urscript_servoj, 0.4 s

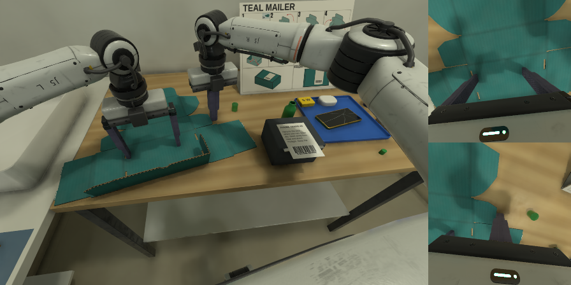R joints 94 21 -94 63 -86 89 -141, 584 -156 14, 0 -1 -100, 3 -100 1, 0. L joints 89 16 -87 80 -91 93 -114, 504 47 15, 1 0 -100, 3 -100 0, 128. Torso joints 236. Base. Head -17 49. Camera 144 -23 403, 63 -19 -75, -29 -96 0
servoj([1.6319, 0.3733, -1.6490, 1.0947, -1.5037, 1.5551, -2.4524]) # right
rq_move(255) # right
servoj([1.5614, 0.2816, -1.5170, 1.4011, -1.5951, 1.6166, -1.9924]) # left
rq_move(0) # left
set_torso([0.236])
set_base([0.000, 0.000, 0.0000])
set_head([-0.2987, 0.8512])

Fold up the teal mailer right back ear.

servoj([1.6260, 0.3748, -1.6457, 1.0804, -1.4989, 1.5534, -2.4821]) # right
servoj([1.5447, 0.2804, -1.5276, 1.3960, -1.6059, 1.6001, -1.9967]) # left
set_base([0.000, 0.000, 0.0003])
